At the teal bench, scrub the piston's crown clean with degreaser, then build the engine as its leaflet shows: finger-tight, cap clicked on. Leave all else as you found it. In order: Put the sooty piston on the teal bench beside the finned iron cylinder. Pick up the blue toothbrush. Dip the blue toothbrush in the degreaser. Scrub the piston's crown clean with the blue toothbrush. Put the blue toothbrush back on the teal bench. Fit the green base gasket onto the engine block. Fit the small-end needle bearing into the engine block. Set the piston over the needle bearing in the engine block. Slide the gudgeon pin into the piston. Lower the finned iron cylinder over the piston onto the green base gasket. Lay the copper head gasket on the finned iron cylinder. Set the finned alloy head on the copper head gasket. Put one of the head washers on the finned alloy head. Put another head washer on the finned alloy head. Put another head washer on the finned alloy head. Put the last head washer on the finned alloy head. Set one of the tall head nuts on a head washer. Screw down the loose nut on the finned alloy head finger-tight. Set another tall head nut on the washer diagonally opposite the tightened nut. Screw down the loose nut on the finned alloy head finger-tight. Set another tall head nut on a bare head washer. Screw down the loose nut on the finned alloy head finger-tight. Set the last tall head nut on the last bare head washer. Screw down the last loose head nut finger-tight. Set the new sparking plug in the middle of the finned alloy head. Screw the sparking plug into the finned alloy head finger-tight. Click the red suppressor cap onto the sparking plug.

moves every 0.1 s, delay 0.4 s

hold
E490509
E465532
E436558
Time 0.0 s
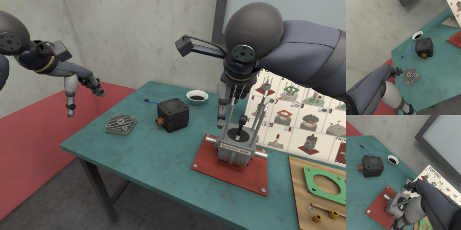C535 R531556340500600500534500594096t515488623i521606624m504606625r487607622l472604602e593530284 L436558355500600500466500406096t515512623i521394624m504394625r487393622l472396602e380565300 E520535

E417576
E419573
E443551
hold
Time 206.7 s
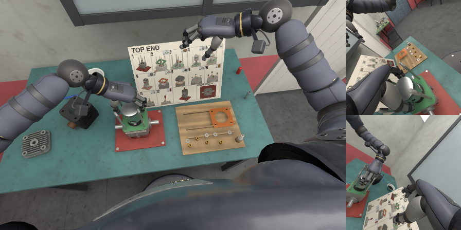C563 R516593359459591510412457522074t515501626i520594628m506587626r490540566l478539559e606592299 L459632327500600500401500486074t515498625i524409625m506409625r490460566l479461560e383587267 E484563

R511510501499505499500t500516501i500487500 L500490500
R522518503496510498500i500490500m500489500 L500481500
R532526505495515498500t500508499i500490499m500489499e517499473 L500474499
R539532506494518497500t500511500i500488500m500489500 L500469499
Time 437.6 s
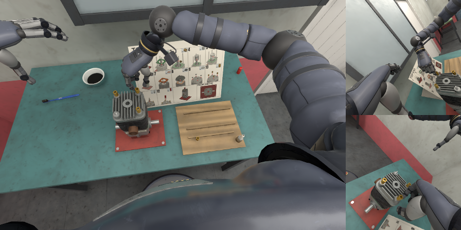C563 R470614341500600500408500461011t515530625i515568626m506544572r490540566l479539559e568571335 L419575332530591530437542435096t515523617i521384617m504383619r488382615l472386594e364570234 E484563

R500499492i500503501
R504500491t503505499i499504501
R503500490t504506499
R499500489t506507498
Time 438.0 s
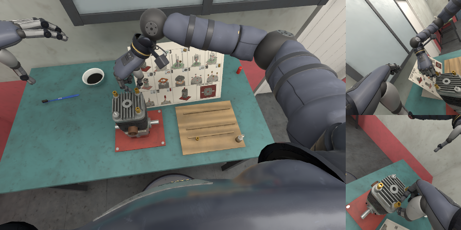C563 R464614338500600500408500462010t513526625i516559624m506544574r490540566l478539559e562572335 L419575332530591530437542435096t515523617i521384617m504383619r488382615l472386594e364570233 E484563

R496500489t506508498
R495500491t505510498
R504500499t502510498
R520500511e519496498
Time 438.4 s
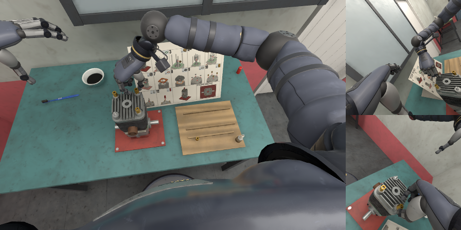C563 R465614335500600500408500462014t512525625i515563625m506544574r490540566l478539559e563572335 L419575332529591530437542435096t515523617i521384617m504383619r488382615l472386594e364570233 E484563

R524500515t498498501
R512500511t497496501
R500500508t497496501
R496501509i500495499
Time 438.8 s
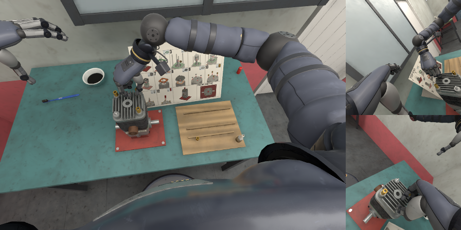C563 R466614334500600500408500461004t518534623i515563625m506544574r490540566l478539559e564573335 L419575332530591530437542435096t515523617i521384617m504383619r488382615l472386594e365570234 E484563

R498501511i500494499
R502501510i501494499
R504500509i501493499
R504500507i501492498
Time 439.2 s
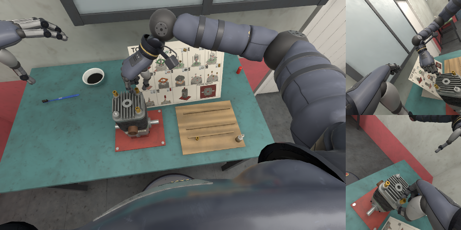C563 R470614338500600500408500461010t515531624i515568626m506544574r490540566l478539559e568571335 L419575332529591530437542435096t515523617i521384617m504383619r488382615l472386594e364570234 E484563

R495500500i501491498
R480500489
R478500484
R490500488i500500501
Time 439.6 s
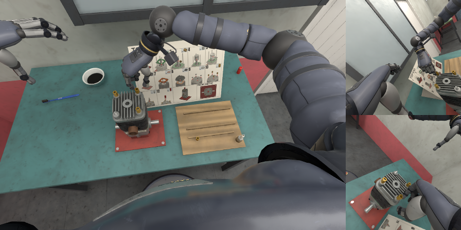C563 R470614341500600500408500462010t515530624i515567626m506544574r490540566l478539559e567571335 L419575332530591530437542435096t515523617i521384617m504383619r488382615l472386594e364570233 E484563

R501500492t501501500i499503501
R504500492t503504500i499504501
R502500490t505505499
R499500489t506506499i500502500
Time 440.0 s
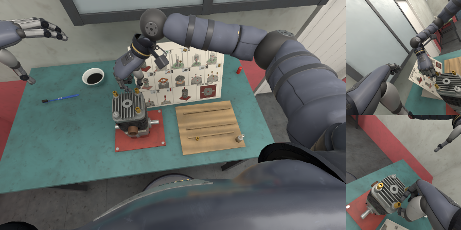C563 R464614338500600500408500462009t513527625i516559624m506544574r490540566l478539559e563572335 L419575332530591530437542435096t515523617i521384617m504383619r488382615l472386594e364570233 E484563

R497500489t507508499
R496500491t505510499
R504500499t502510498
R520500511t499504499e519496498
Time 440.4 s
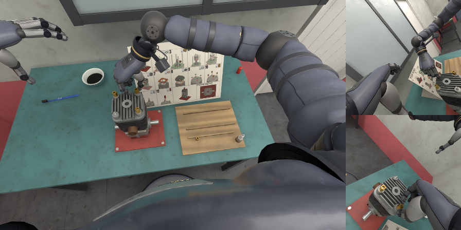C563 R464614335500600500408500462014t512524625i515563626m506544574r490540566l478539559e563572335 L419575332529591530437542435096t515523617i521384617m504383619r488382615l472386594e364570233 E484563

R524500515t498498500
R512500512t497496501
R499500508
R496501509i500495499
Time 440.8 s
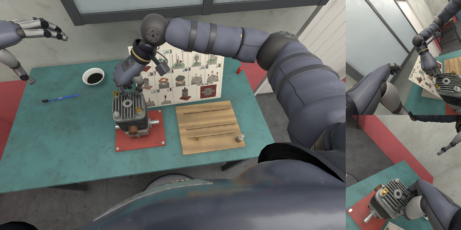C563 R466614334500600500408500461005t518533624i515564625m506544574r490540566l478539559e564572335 L419575332530591530437542435096t515523617i521384617m504383619r488382615l472386594e365570234 E484563

R498501510i500494499
R502500510i500493499
R504500509
R505500507i500492498
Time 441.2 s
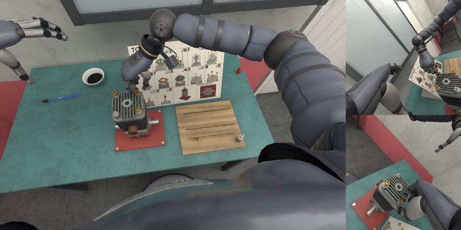C563 R469614338500600500408500461011t515530624i515568626m506544574r490540566l478539559e568571335 L419575332529591530437542435096t515523617i521384617m504383619r488382615l472386594e364570234 E484563

R496500500i501492498
R480500489i501493498
R477500484
R489500488i500499500
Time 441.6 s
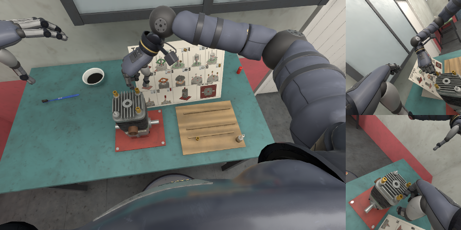C563 R470614341500600500408500462010t515530625i515567626m506544574r490540566l478539559e567571335 L419575332530591530437542435096t515523617i521384617m504383619r488382615l472386594e364570233 E484563

R501500492i500503501
R504500492i499504501
R502500490t504505499
R499500489t506506499
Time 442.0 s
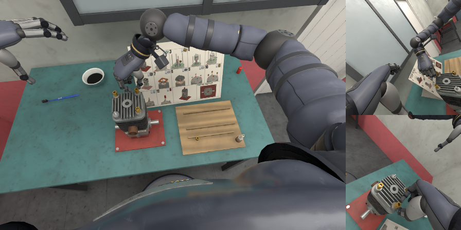C563 R464614338500600500408500462010t513527625i516559624m506544574r490540566l478539559e562572335 L419575332530591530437542435096t515523617i521384617m504383619r488382615l472386594e364570234 E484563

R497500489t507508498
R496500490t507511498i500501500
R504500498t503511498
R520500511t500505499e519495498
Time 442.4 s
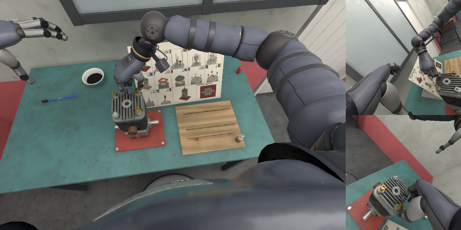C563 R464615335500600500408500462014t511524625i515563625m506544574r490540566l478539559e563572335 L419575332529591530437542435096t515523617i521384617m504383619r488382615l472386594e364570233 E484563

R524500516t498498500e520496497
R512500512t497496501e507498499
R499500507
R496501509i500495499
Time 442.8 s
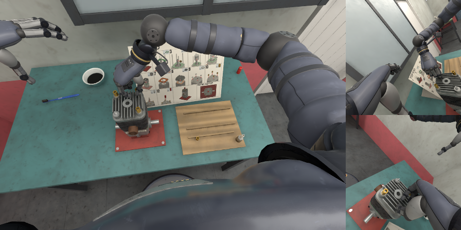C563 R466615334500600500408500461005t518534623i515563625m506544574r490540566l478539559e564572335 L419575332530591530437542435096t515523617i521384617m504383619r488382615l472386594e365570234 E484563

R498501511t499499500i500494499
R502501510i500494499
R504500509i500493499
R505500508i501492499
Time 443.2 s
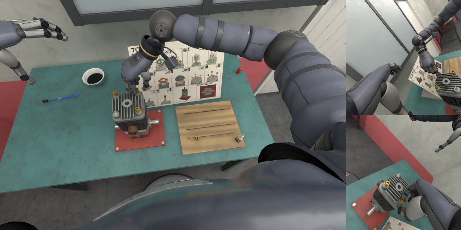C563 R469615338500600500408500461010t516530624i515568626m506544574r490540566l478539559e568571335 L419575332530591530437542435096t515523617i521384617m504383619r488382615l472386594e364570234 E484563

R496500500i501492498
R480500489i501493498
R476500485
R486500491i499500500
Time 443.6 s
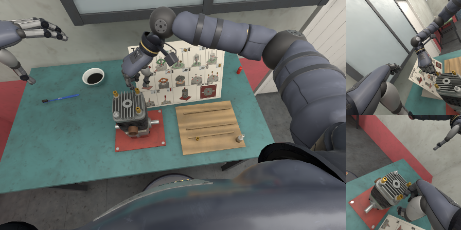C563 R470615341500600500408500462010t515530624i515567626m506544574r490540566l478539559e567571335 L419575332530591530437542435096t515523617i521384617m504383619r488382615l472386594e364570233 E484563

R496500497i499504501
hold
Rt502504500
R501499497t503505500
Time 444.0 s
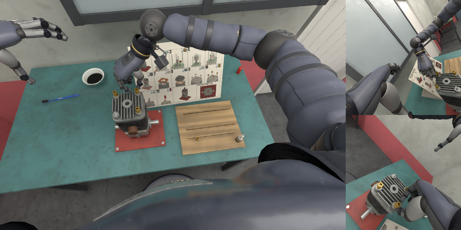C563 R463615338500600500408500461009t514527624i516559624m506544574r490540566l478539559e562572336 L419575332530591530437542435096t515523617i521384617m504383619r488382615l472386594e364570233 E484563

R503499496
R504500494t504505499i500501500
R504500491t505505499
R502500489t507505499
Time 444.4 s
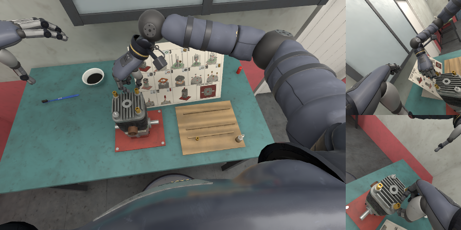C563 R463615338500600500408500461011t513527625i515563625m506544574r490540566l478539559e561572335 L419575332529591530437542435096t515523617i521384617m504383619r488382615l472386594e364570233 E484563

R500500488t509507499
R497500488t509509499
R495500490t507511498
R504500499t502508498
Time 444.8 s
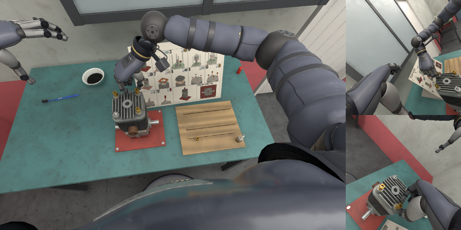C563 R465615336500600500408500462012t510526625i515563625m506544574r490540566l478539559e563572335 L419575332530591530437542435096t515523617i521384617m504383619r488382615l472386594e364570233 E484563

R521500511t497499500
R524500516t495495501
R512500512
R500500508
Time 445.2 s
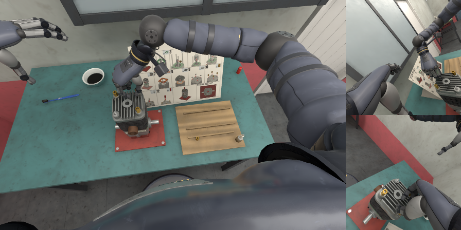C563 R464615333500600500408500461004t520534624i515563625m506544574r490540566l478539559e563572335 L419575332530591530437542435096t515523617i521384617m504383619r488382615l472386594e364570234 E484563

R496501509e496496502
R497501511i500494499
R501501511
R504500509i500493499
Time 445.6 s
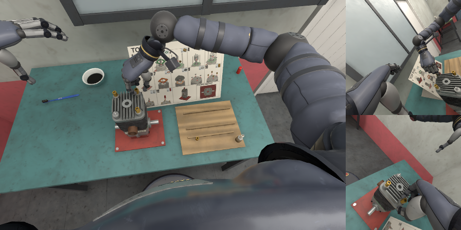C563 R470615337500600500408499461010t516530624i515568626m506544574r490540566l478539559e568572334 L419575332529591530437542435096t515523617i521384617m504383619r488382615l472386594e364570234 E484563

R505500507i501492499
R496500500i501492499
R480500489
R477500484i500497499
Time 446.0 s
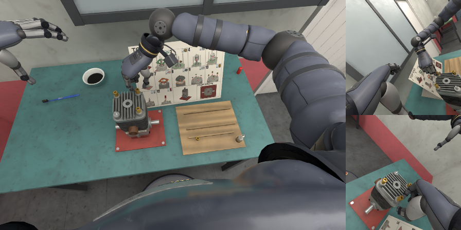C563 R469615341500600500408500461011t515530624i515568626m506544574r490540566l478539559e568572335 L419575332530591530437542435096t515523617i521384617m504383619r488382615l472386594e364570233 E484563

R489500488i500501500
R501500492i499504501
R504500491
R503500490t505505499
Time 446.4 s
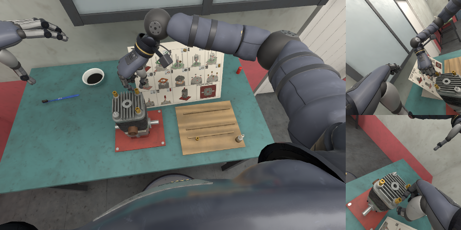C563 R465615339500600500408500461007t515530624i516560625m506544574r490540566l478539559e564572335 L419575332529591530437542435096t515523617i521384617m504383619r488382615l472386594e364570233 E484563

R499500489t506506499
R496499490t506508499
R495499491t504510499
R504500499t502510498
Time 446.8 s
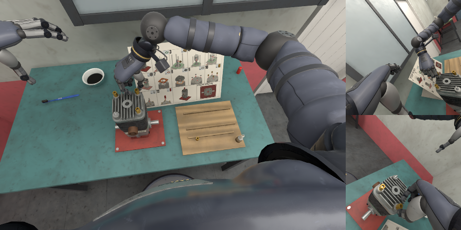C563 R464615336500600500408500462013t511525625i515563626m506544574r490540566l478539559e563572335 L419575332529591530437542435096t515523617i521384617m504383619r488382615l472386594e364570233 E484563

R520501511t500506499
R524500515t498498500
R512499511t497496501
R500500508t497496501i500499499e498496502
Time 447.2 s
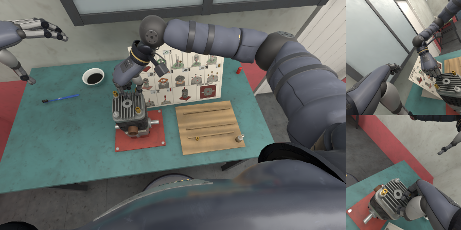C563 R464615333500600500408500461007t518532624i515563626m506544574r490540566l478539559e563573335 L419575332530591530437542435096t515523617i521384617m504383619r488382615l472386594e364570234 E484563

R496501509
R498501511i500494498
R501500510t500499500
R504500509i501493499
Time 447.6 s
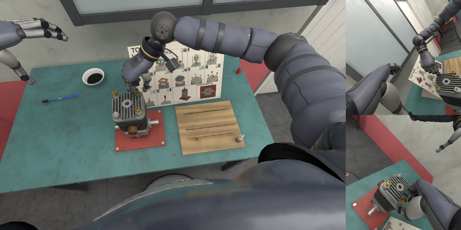C563 R470615337500600500408500461009t516531624i515568627m506544574r490540566l478539559e568573334 L419575332529591530437542435096t515523617i521384617m504383619r488382615l472386594e364570234 E484563

R505500508
R496500501i501492498
R480500489i501493498
R477500484
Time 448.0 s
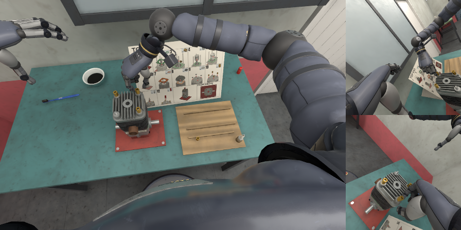C563 R469615340500600500408500461011t515530625i515568626m506544574r490540566l478539559e568571335 L419575332530591530437542435096t515523617i521384617m504383619r488382615l472386594e364570233 E484563

R490500488i500501501
R501500492i500503501
R504500491t503504499i499504501
R502500490t505505499
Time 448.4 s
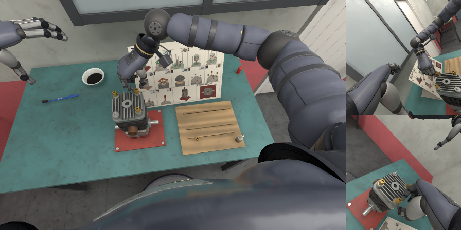C563 R465615339500600500408500461007t515530625i516560624m506544574r490540566l478539559e564572335 L419575332529591530437542435096t515523617i521384617m504383619r488382615l472386594e364570233 E484563

R499500490t506507499
R497499490t506509499
R496499491t505510498
R504500498t502510498
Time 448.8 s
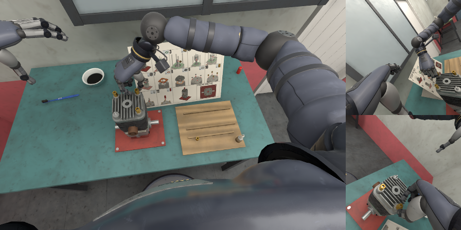C563 R464616336500600500408500462013t511525625i515563625m506544574r490540566l478539559e563572335 L419575332529591530437542435096t515523617i521384617m504383619r488382615l472386594e364570233 E484563

R520501510t500505499
R524500516t498498500
R511500512t497496501e508495500
R499500508e498496502
